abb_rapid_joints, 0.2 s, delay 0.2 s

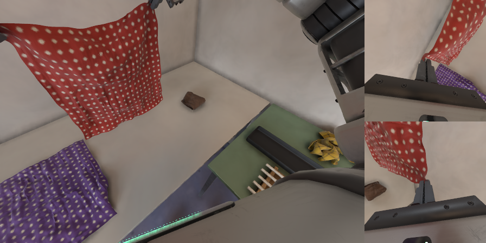R joints 102 34 -75 87 73 -67 -67, 613 -90 1273, 72 33 -61, 48 40 78, 2. L joints 133 54 -103 118 79 -86 7, 479 237 1263, 70 15 -70, -55 -52 -65, 2. Torso joints 476. Base. Head -17 52. Camera 112 -22 1342, 59 -18 -78, -30 -96 0
T_ROB_R: MoveAbsJ [102.3,33.6,-75.0,87.0,72.8,-66.9,-67.2], vmax, fine, tool0;
T_ROB_R: g_MoveTo 1.7;
T_ROB_L: MoveAbsJ [133.0,54.1,-102.6,117.9,78.8,-85.8,6.9], vmax, fine, tool0;
T_ROB_L: g_MoveTo 1.7;
Set_torso [475.9];
Set_base [0.0,0.0,0.0];
Set_head [-17.2,51.6];

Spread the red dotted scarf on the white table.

T_ROB_R: MoveAbsJ [101.8,32.1,-76.1,86.1,70.7,-67.1,-65.5], vmax, fine, tool0;
T_ROB_R: g_MoveTo 3.0;
T_ROB_L: MoveAbsJ [133.0,54.5,-103.2,118.2,76.8,-86.7,7.3], vmax, fine, tool0;
T_ROB_L: g_MoveTo 0.0;
